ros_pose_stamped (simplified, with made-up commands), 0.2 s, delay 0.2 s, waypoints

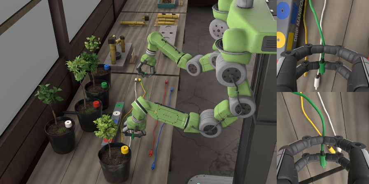R 516 -396 885, 27 16 -95, 95 -20 24, 0, tips 20 -5 131, 18 6 132, -18 10 128, -18 -12 129. L 502 108 862, 26 -32 -91, -96 -17 -21, 0, tips 18 7 130, 18 -4 130, -18 -12 128, -18 10 129. Base. Camera 237 1350 1969, 15 -81 -56, -99 -15 -4
right_pose: {position: {x: 0.5160, y: -0.3961, z: 0.8846}, orientation: {x: 0.759, y: 0.631, z: 0.158, w: 0.026}}
right_gripper: {position: 0.0000}
right_thumb: {thumb_x: 0.0203, thumb_y: -0.0054, thumb_z: 0.1314}
right_index: {index_x: 0.0184, index_y: 0.0061, index_z: 0.1321}
right_middle: {middle_x: -0.0184, middle_y: 0.0102, middle_z: 0.1282}
right_ring: {ring_x: -0.0184, ring_y: -0.0119, ring_z: 0.1293}
left_pose: {position: {x: 0.5018, y: 0.1077, z: 0.8616}, orientation: {x: 0.736, y: -0.643, z: 0.208, w: 0.036}}
left_gripper: {position: 0.0000}
left_thumb: {thumb_x: 0.0182, thumb_y: 0.0065, thumb_z: 0.1302}
left_index: {index_x: 0.0184, index_y: -0.0042, index_z: 0.1301}
left_middle: {middle_x: -0.0184, middle_y: -0.0120, middle_z: 0.1283}
left_ring: {ring_x: -0.0184, ring_y: 0.0101, ring_z: 0.1286}
base: {forward: 0.0000, left: 0.0000, turn_left: 0.000}

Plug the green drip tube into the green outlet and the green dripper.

right_pose: {position: {x: 0.5662, y: -0.3276, z: 0.9246}, orientation: {x: 0.785, y: 0.523, z: 0.332, w: 0.014}}
right_thumb: {thumb_x: 0.0184, thumb_y: 0.0204, thumb_z: 0.1042}
right_index: {index_x: 0.0184, index_y: -0.0330, index_z: 0.0879}
right_middle: {middle_x: -0.0184, middle_y: -0.0268, middle_z: 0.0952}
right_ring: {ring_x: -0.0184, ring_y: 0.0259, ring_z: 0.0945}
left_pose: {position: {x: 0.5323, y: 0.0415, z: 0.8616}, orientation: {x: 0.735, y: -0.536, z: 0.406, w: 0.086}}
left_thumb: {thumb_x: 0.0183, thumb_y: -0.0192, thumb_z: 0.1062}
left_index: {index_x: 0.0184, index_y: 0.0319, index_z: 0.0907}
left_middle: {middle_x: -0.0184, middle_y: 0.0239, middle_z: 0.0965}
left_ring: {ring_x: -0.0184, ring_y: -0.0258, ring_z: 0.0958}
base: {forward: 0.0001, left: -0.0001, turn_left: 0.000}
